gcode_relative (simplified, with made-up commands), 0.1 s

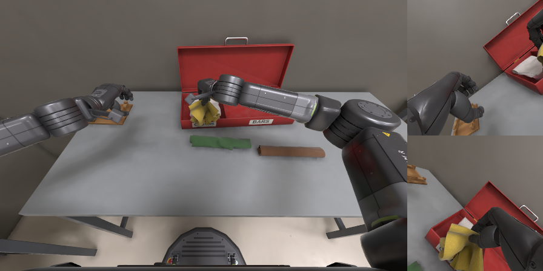R 584 6 1013, 32 12 -94, 88 33 34, 0, tips 15 37 126, 20 52 126, 3 52 127, -13 47 121, -28 48 109. L 512 273 1050, 50 -6 -87, -86 9 -50, 40, tips 14 -20 124, 21 -74 125, 4 -75 125, -13 -75 122, -27 -77 109. Base. Head 0 49. Camera 84 2 1398, 64 0 -77, 0 -100 0

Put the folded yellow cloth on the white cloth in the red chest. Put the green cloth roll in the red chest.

T1 G91 G1 X8.1 Y0.4 Z-7.7 A-0.4 B0.6 C-0.2 S0.0
T2 G91 G1 X0.0 Y0.0 Z0.0 A0.0 B0.0 C0.0 S39.9
